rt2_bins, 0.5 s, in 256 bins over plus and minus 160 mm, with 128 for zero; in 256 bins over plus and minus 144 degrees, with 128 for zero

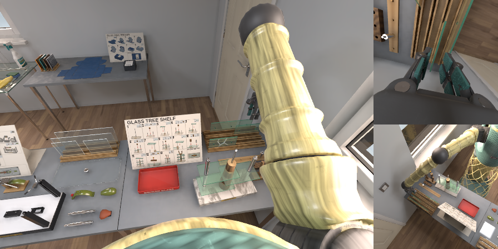R 702 -719 186, 0 0 -100, 96 -26 0, 30. Base. Head -23 45. Camera 126 -33 894, 65 -27 -71, -38 -92 0

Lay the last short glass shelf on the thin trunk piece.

0 131 127 79 128 128 128 187 128 128 128 128 128
